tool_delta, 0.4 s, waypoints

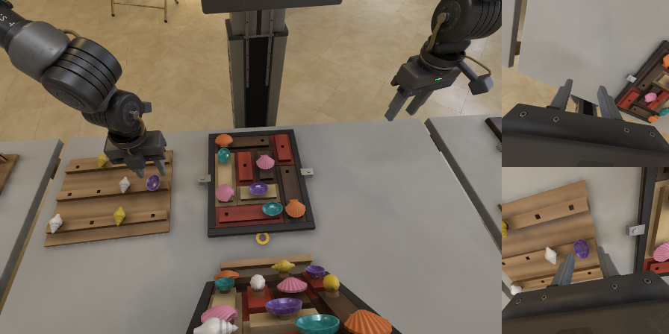R -239 529 330, 0 100 0, 99 0 12, 43. L 344 413 419, 0 100 0, -95 0 -32, 47. Camera 1393, 1 84 54, 100 -1 0

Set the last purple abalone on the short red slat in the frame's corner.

R496490511500500500500 L501500500500500500500
